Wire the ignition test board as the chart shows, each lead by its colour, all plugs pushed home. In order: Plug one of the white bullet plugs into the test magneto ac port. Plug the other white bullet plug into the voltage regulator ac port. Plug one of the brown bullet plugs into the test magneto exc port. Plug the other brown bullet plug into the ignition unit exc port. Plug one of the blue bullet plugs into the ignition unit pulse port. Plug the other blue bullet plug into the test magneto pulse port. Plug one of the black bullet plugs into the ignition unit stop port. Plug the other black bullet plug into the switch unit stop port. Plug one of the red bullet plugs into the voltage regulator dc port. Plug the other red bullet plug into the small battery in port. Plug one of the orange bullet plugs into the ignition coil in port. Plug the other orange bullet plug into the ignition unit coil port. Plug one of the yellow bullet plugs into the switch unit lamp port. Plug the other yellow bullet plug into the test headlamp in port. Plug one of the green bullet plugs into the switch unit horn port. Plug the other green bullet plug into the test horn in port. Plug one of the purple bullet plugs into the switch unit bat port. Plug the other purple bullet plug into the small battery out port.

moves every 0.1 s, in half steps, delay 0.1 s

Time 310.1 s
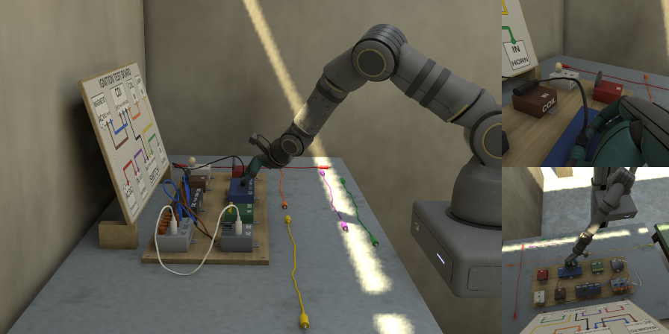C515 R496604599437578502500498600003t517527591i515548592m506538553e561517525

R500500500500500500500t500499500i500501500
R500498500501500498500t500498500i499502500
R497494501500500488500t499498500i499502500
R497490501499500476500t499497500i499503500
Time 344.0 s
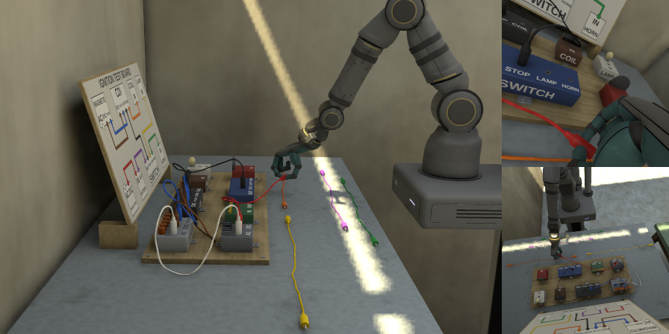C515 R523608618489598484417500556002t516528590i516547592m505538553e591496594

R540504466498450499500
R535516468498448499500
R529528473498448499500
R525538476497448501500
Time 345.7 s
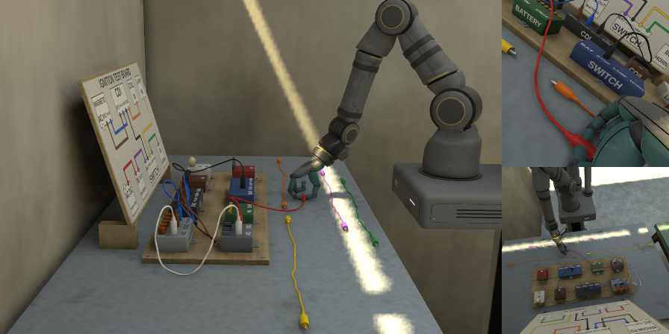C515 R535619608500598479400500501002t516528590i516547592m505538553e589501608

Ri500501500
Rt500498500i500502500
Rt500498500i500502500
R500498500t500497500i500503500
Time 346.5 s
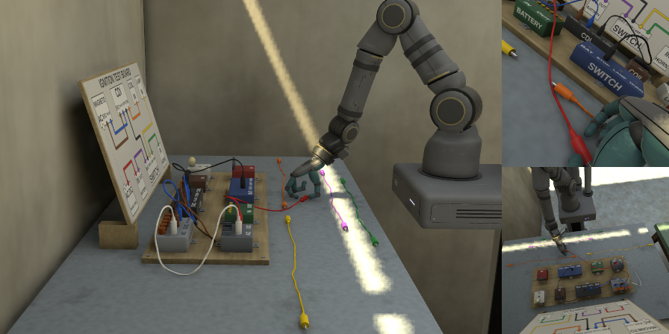C515 R535618608500598480400500500015t515519591i515557591m505537556e589501608

R499460502m500500504
R500460500
R500468500
hold
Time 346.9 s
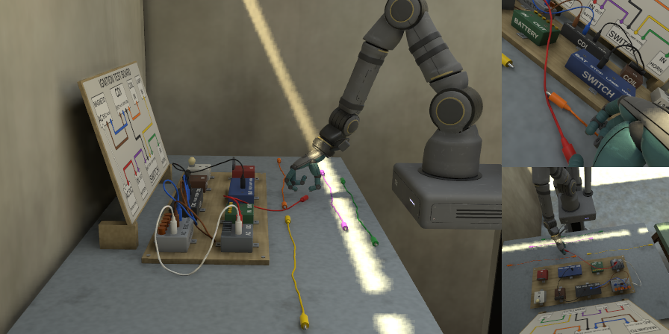C515 R535613608500598480400500500017t514519590i514560591m505536562e593497606

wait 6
R498500499
hold
hold
hold
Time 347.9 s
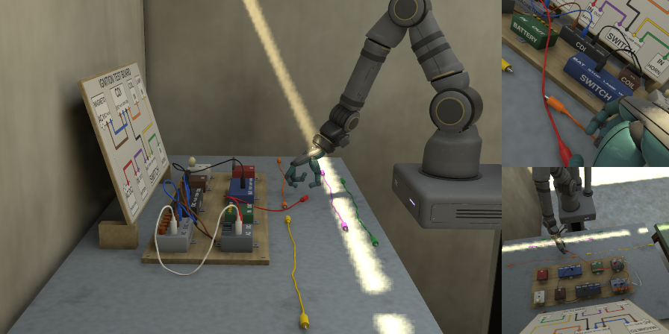C515 R535610608500598480400500500017t514519590i514560591m505536562e595496605

R496496502509500501500t500503500i500498500
R493494503521500501500t500502500
R489492502535500501500t500507498i501494498m500500499
R485494502545500500500t499500500i500499500m500500501
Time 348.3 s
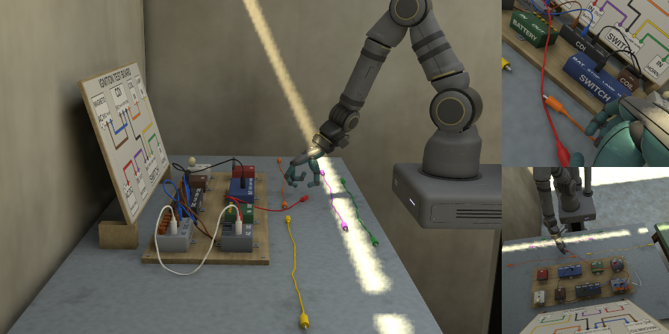C515 R535610608500598483400500500014t514521591i514559591m505536562e596496605

R482496498550500499500t500505498i501495498m500500499
R481498497552500497500t500498501i500501501m500500501
R482498495552500497500t500502499i500496499m500500499
R482498495553502498500t500498501i499502502m500500501
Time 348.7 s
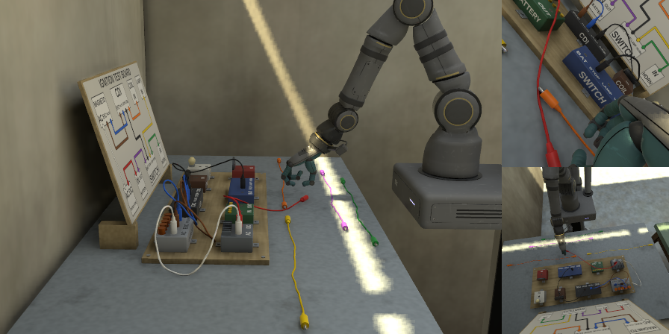C515 R532610609500600510400500500009t514524590i515555590m505536562e595494596

R485498493552502500500
R492496490554500501500t500498501
R499496490554500501500i500501500
R508496491555500499500
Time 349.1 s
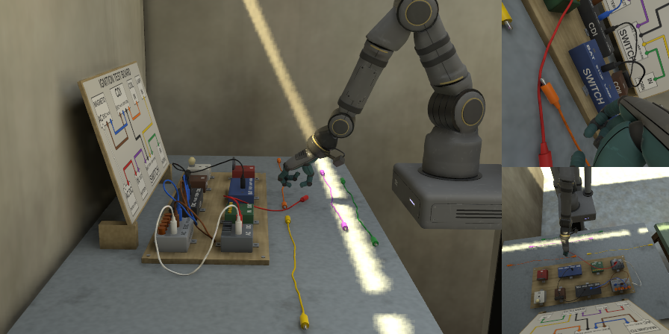C515 R531610609501593536400501501011t514523590i514556592m505536562e591496579

R511498493557500500500
R516498494555500499500
R518500495553500503500
R518504497548500502500
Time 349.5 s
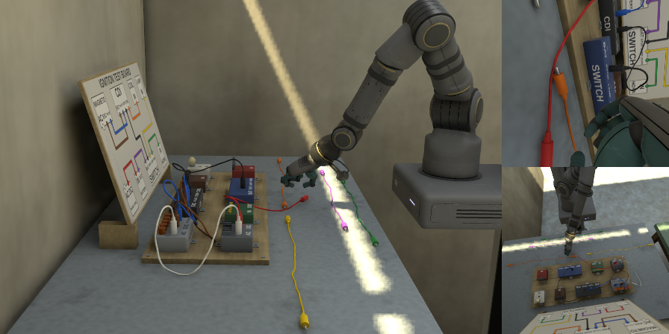C515 R533609609501580561400501501012t514522590i514557592m505536563e592505556

R517510499537500502500
R513514501525500502500
R508512503514500500500
hold
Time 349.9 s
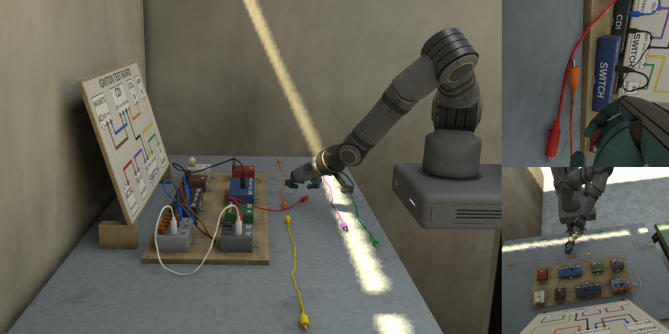C515 R535610609500566575400500501012t514522590i514557592m505536563e598519537

R502504501503500499500
hold
hold
hold
hold
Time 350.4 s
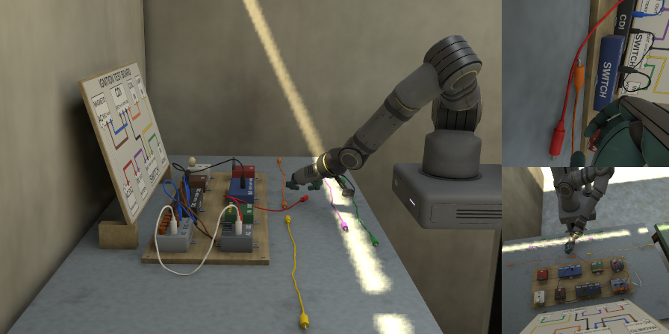C515 R536611609500565576400500501012t514522590i514557592m505536563e600523535

hold
R500502504
hold
hold
R499500502
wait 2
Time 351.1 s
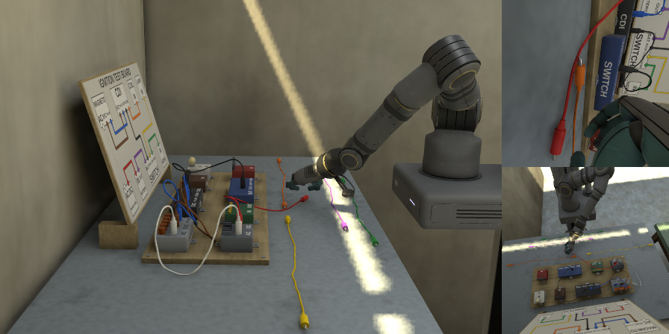C515 R536611609500565576400500501012t514522590i514557592m505536563e599522535

R505502503501512498500
R508506503501522498500
R506508502501530498500e591698413
R497506493499530502500
R493502493499530502500e580714463
